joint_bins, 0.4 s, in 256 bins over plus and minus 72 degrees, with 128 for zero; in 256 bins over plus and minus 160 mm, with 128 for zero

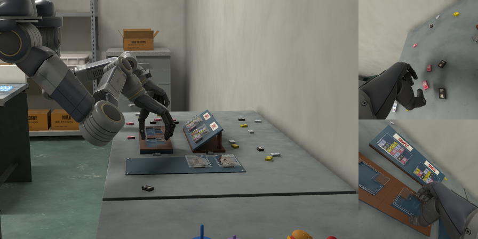R joints 10 48 -76 102 13 -99 71, 443 25 39, 0 -1 -100, 100 0 0, 56, tips 15 10 125, 21 81 126, 4 81 125, -13 80 121, -28 78 109. L joints 88 51 -77 98 34 -72 29, 466 465 31, 0 0 -100, -88 -47 0, 17, tips 17 -25 106, 17 -69 108, 6 -44 75, -10 -40 66, -22 -39 60. Torso joints 504. Base. Camera 374 -1601 407, 9 98 -19, 100 -9 0

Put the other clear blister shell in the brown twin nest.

124 130 126 124 127 125 126 111 128 128 128 128 128 128 128 127 127 128 128 128 128 128 128 127 124 125 125 125 133 126 47 128 128 128 128 128 128 128 128 128 128 128 128 128 128 128 128 128 128 128
